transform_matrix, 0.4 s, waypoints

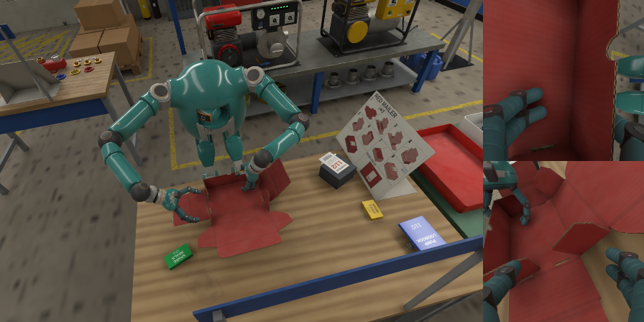R 588 -152 882, 5 78 -62, 94 -25 -25, 106, tips 0 -62 146, 12 60 147, -12 62 147. L 470 70 829, -33 -33 -89, -93 -5 36, 48, tips 0 34 146, 12 -33 147, -12 -28 144. Base. Camera 1245 -23 1812, -67 8 -73, 20 98 -8
right matrix: 0.349 0.936 0.047 0.588 0.572 -0.253 0.781 -0.152 0.743 -0.245 -0.623 0.882; gripper: 0.106; thumb: 0.000 -0.062 0.146; index: 0.012 0.060 0.147; middle: -0.012 0.062 0.147
left matrix: 0.161 -0.931 -0.328 0.470 -0.944 -0.048 -0.326 0.070 0.288 0.362 -0.887 0.829; gripper: 0.048; thumb: 0.000 0.034 0.146; index: 0.012 -0.033 0.147; middle: -0.012 -0.028 0.144
base: 0.000 0.000 0.000

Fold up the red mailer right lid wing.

right matrix: 0.468 0.882 0.046 0.598 0.466 -0.291 0.835 -0.155 0.750 -0.369 -0.548 0.881; gripper: 0.126; thumb: 0.000 -0.075 0.146; index: 0.012 0.074 0.146; middle: -0.012 0.074 0.146
left matrix: 0.169 -0.917 -0.362 0.468 -0.943 -0.044 -0.329 0.070 0.286 0.397 -0.872 0.811; gripper: 0.060; thumb: 0.000 0.030 0.145; middle: -0.012 -0.062 0.148
